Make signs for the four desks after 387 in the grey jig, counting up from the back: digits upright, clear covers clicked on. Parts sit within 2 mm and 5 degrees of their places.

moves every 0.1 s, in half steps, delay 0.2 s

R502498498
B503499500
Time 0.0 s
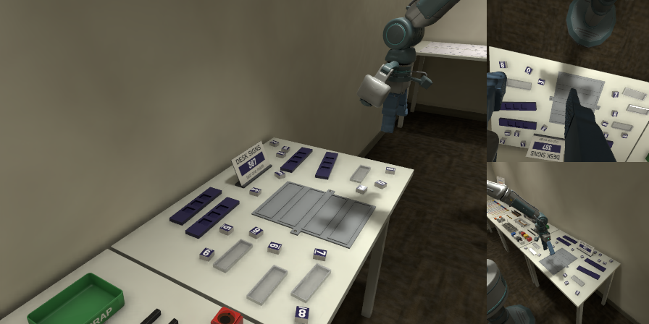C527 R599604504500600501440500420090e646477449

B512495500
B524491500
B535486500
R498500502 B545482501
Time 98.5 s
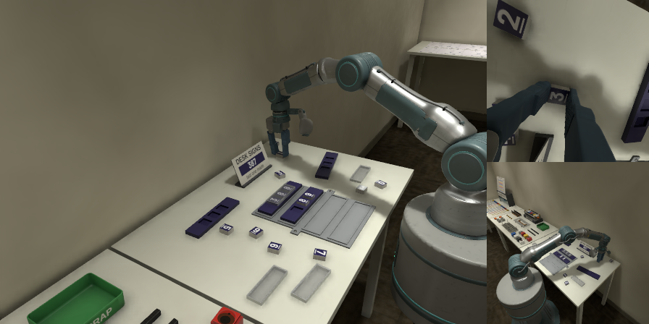C527 R539671608512599492583486445031e586572542

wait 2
R502488498
R501474496
R499454488500500502500
R500440473
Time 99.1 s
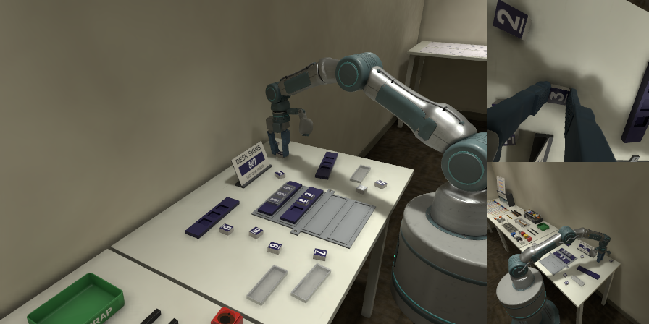C527 R540670608512599492582486445030e586571542

R501434440
R504440405498500502500
R504454378
R506470368498498502500
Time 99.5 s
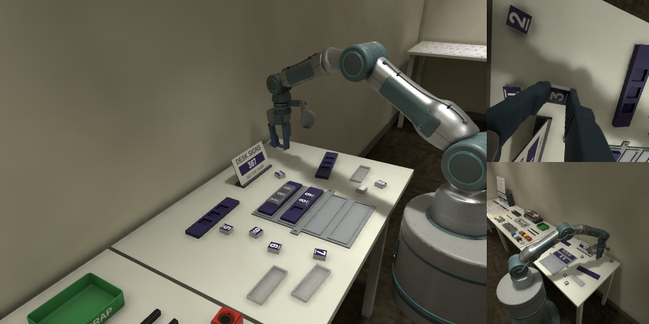C527 R540659600511599493583487445030e589555534

R505484364498498502500
R505490364497500503500
R505494362497500503500
R505496362497500503500
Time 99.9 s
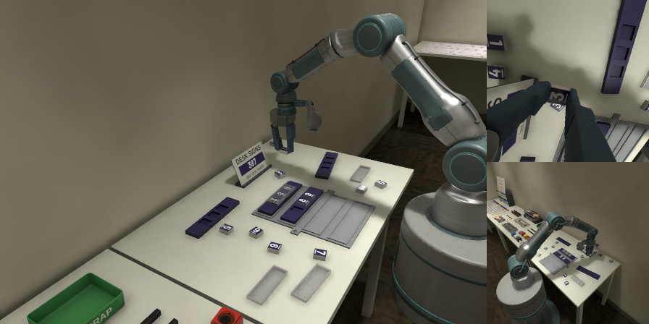C527 R541654573508599493583489446030e593538518

R505498364499500504500
R505500364
R505504364497498503500
R505508364497498503500
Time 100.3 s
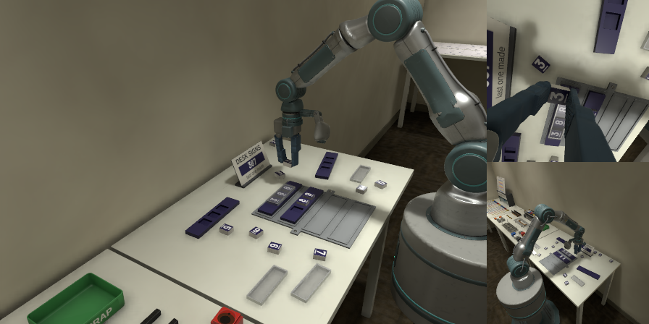C527 R541654545506600492584491446030e596527503

R506514368497500505500
R506522376
R505528399497500503500
R502532426
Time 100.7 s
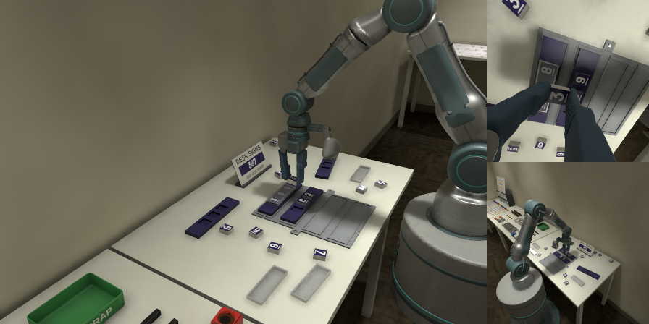C527 R542656517503600492584493447030e598522491

R501532457
R500528480
R500520492
R502512498
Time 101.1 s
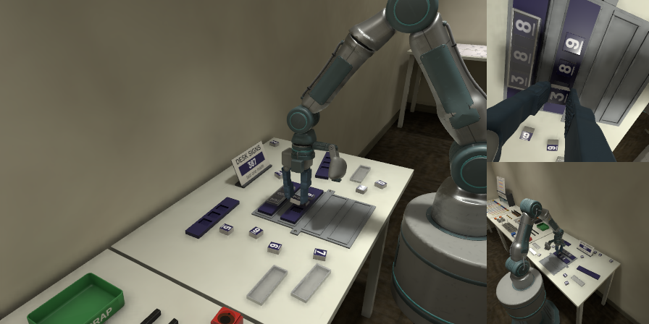C527 R543663504502600491584493447030e594524488

hold
hold
hold
R502498500
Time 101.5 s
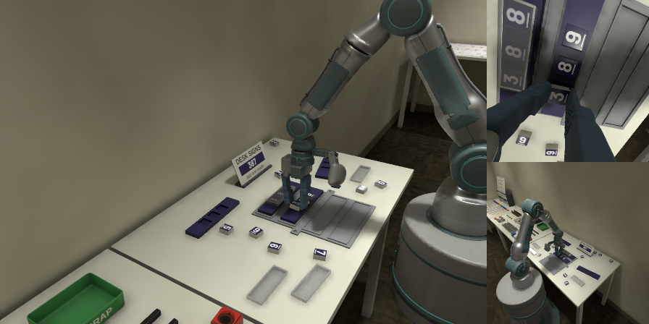C527 R542666503502599490584493447030e593524488

hold
R502498502
R503498503
hold
R502498500
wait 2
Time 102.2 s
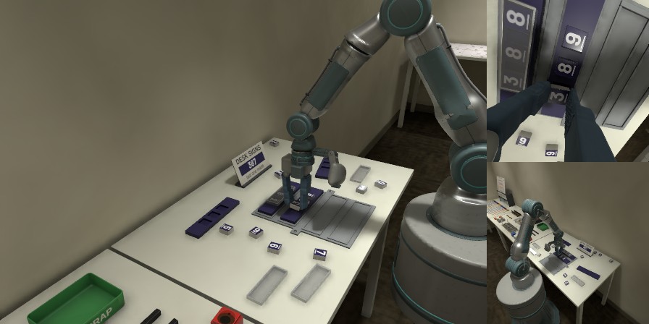C527 R543666504502599490584493447030e593524488

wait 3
R504502501
R504508501498498500500
R504508501
R502504502
R504500501
